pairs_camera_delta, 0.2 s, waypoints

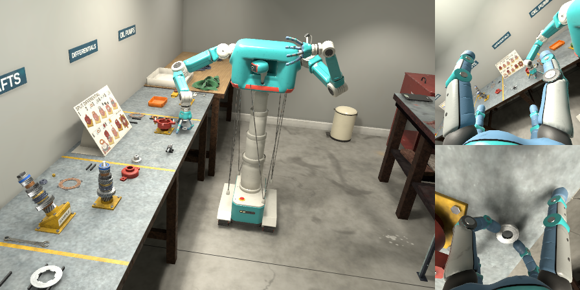R -207 -102 2365, -6 90 43, 87 26 -42, 32, tips 0 -23 111, 88 0 116, 0 23 111, -88 0 116. L 383 -510 2026, -99 2 14, 11 -53 84, 126, tips 0 73 123, 73 0 123, 0 -73 123, -73 0 123. Base. Camera 957, 6 -90 -43

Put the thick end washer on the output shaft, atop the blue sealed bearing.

R: position x=+1 y=-26 z=-13 rotation rx=+0.2 ry=-1.2 rz=-0.2 grip=-15 thumb thumb_x=+0 thumb_y=+7 thumb_z=-3 index index_x=+3 index_y=+0 index_z=-3 middle middle_x=+0 middle_y=-9 middle_z=-5 ring ring_x=+1 ring_y=+0 ring_z=+0 | L: position x=+0 y=+0 z=+0 | base forward=+0 left=+0 turn_left=+0.0
